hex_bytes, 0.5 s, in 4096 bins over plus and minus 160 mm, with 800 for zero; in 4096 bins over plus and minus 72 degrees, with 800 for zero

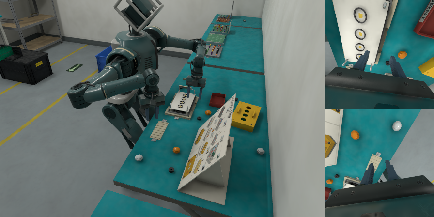R -40 660 874, 1 100 0, -94 1 -33, 33. L 199 736 1181, -6 98 -18, 95 0 -31, 58. Base. Camera 826, 1 57 82, 100 -2 0

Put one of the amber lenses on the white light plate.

800800800800800800B3B76DC2A88B7F869F7E5787800800800
